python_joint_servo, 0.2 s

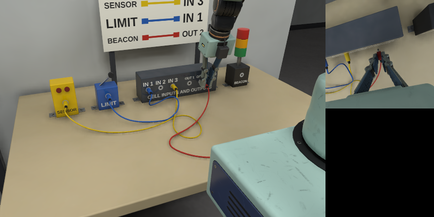R joints 20 55 7 85 -2 26 -15, 650 -148 866, 26 1 -96, 1 -100 -1, 13. Torso joints 422. Base. Camera -132 315 1250, 82 -31 -48, -36 -93 0
arm.servo_j([0.354, 0.951, 0.126, 1.484, -0.038, 0.457, -0.268])
arm.gripper.move(0.013)
torso.move(0.422)
base.move(0.000, 0.000, 0.000)

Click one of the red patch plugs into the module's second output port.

arm.servo_j([0.353, 0.961, 0.125, 1.463, -0.038, 0.467, -0.268])
arm.gripper.move(0.000)
